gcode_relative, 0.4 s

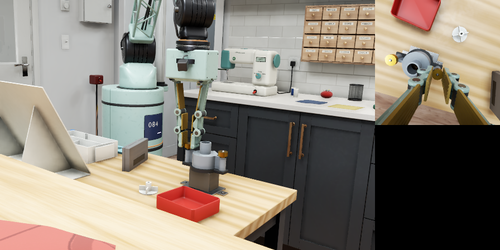R 693 -493 951, 0 -1 -100, -99 -17 0, 23. Camera 1315 -1351 1196, -58 79 -19, 80 60 4

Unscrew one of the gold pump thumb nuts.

G91 G1 X0.3 Y-0.1 Z0.1 A0.0 B0.2 C28.5 S37.8
